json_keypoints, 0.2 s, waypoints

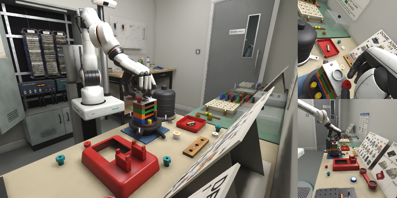R 600 13 172, 2 1 -100, 76 64 3, 15, tips 24 41 155, 24 93 156, 8 62 105, -14 57 94, -30 55 85. Base. Camera 1123 -361 361, -74 61 -29, 63 77 1
{"arm": {"points": [597.4, 11.6, 292.1, 586.7, 1.8, 171.6, 613.8, 24.6, 172.6], "thumb": [24.3, 40.6, 154.7], "index": [24.4, 92.9, 156.5], "middle": [8.4, 61.7, 105.2], "ring": [-13.9, 57.0, 94.0], "little": [-30.5, 55.3, 84.7]}, "base": [0.0, 0.0, 0.000]}

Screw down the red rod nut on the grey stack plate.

{"arm": {"points": [599.2, 9.6, 291.3, 591.1, -1.9, 170.9, 609.4, 28.3, 171.9], "thumb": [25.0, 40.9, 154.7], "index": [24.3, 92.5, 156.3], "middle": [8.8, 61.8, 105.1], "ring": [-14.0, 57.3, 93.4], "little": [-29.6, 55.3, 84.2]}}
